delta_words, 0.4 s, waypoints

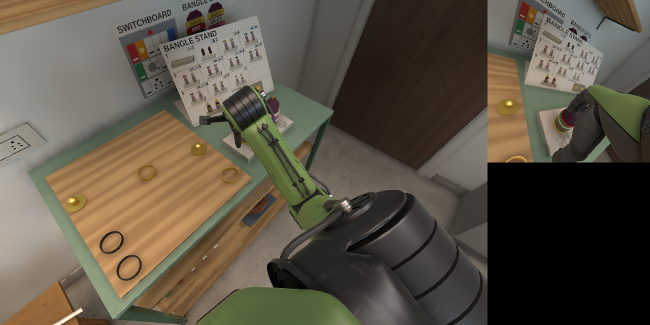R -16 466 464, -1 100 9, 0 -9 100, 74, tips 15 2 124, 21 91 126, 4 91 125, -12 92 122. Base. Head -37 53. Camera 626, 0 80 60, 100 0 0

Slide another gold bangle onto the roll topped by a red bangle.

R left 28 down 104 near 57 tipnear 5 ccw 13 tipright 1 open 1t500501500i500499500m500499500r500499500 B500500500
